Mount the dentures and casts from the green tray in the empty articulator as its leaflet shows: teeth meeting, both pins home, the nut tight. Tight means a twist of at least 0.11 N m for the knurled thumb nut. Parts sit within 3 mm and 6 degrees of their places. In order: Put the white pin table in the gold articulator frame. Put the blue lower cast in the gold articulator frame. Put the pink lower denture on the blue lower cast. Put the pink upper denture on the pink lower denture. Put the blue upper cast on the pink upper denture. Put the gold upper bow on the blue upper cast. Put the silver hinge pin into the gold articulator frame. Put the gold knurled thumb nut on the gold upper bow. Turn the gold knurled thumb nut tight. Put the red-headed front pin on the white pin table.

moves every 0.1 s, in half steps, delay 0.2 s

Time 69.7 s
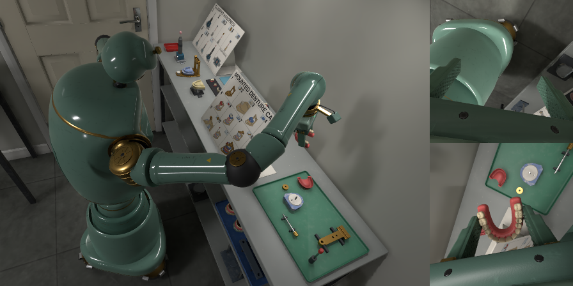C546 R589643409534594510452526416060e529620353 L412775507501596473582515556110e387662555

R489500520
hold
hold
hold
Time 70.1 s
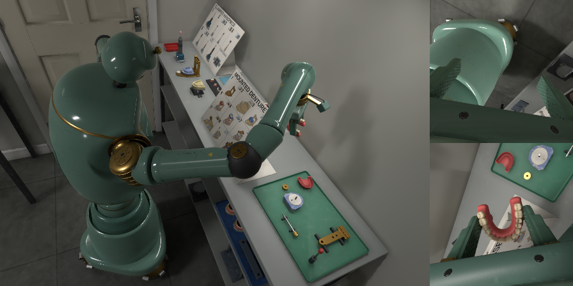C546 R586642416533593512454527416060e529620356 L412775507501596473582515556110e387662555

hold
hold
hold
R500498498
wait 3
B501501502
B503504510
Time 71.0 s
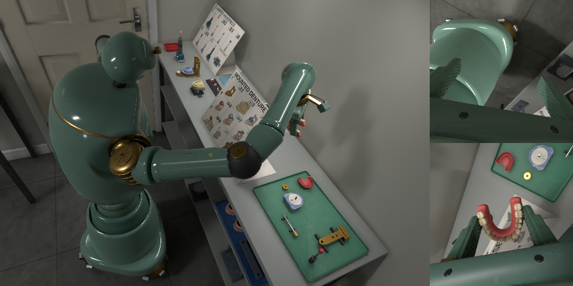C546 R586642415533593512454527416060e529620356 L412775507501596473582515556110e387662555

B507508522
B510513534
B513518545
B516522555
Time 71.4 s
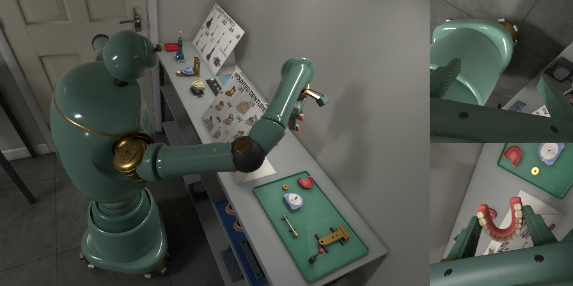C546 R587642429533593514459528413060e534620367 L408775510502596473578515561110e380662557

B519525563
B521528570
B522530575
B522532578
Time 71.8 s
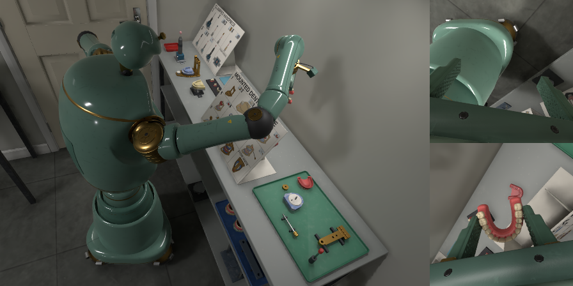C546 R586642473529594520475527407060e545620402 L394775520507596474566515574110e359662561

B523533580
B523532579
B522531576
B521529572
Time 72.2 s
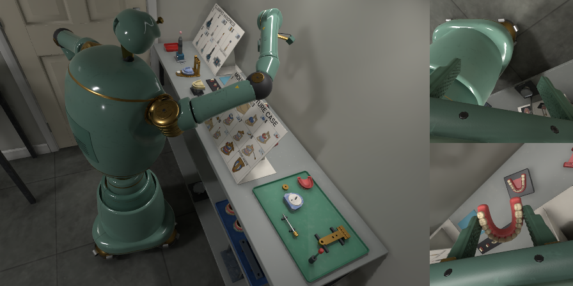C546 R572642527524594526498527404060e549620448 L375775529513596476547515587110e331662560

B520526566
B517523558
B515520549
B512516539
